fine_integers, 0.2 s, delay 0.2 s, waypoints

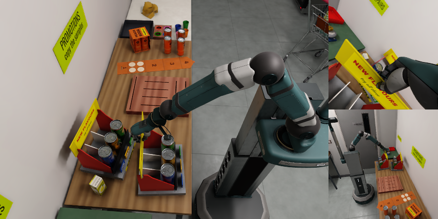R 41 -623 1213, -9 -4 -100, 7 -100 4, 1, tips 15 38 124, 24 54 125, 7 54 125. Base. Camera 587 -505 2110, -62 -2 -78, -2 100 -1
4145,-62278,121334,30965,1045,-1397,112,1546,3827,12410,2371,5450,12530,672,5429,12464,0,0,0

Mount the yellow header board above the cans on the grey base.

4294,-62189,119868,30907,989,-1317,68,1639,4495,12223,2298,5130,12422,610,5145,12387,30,0,12
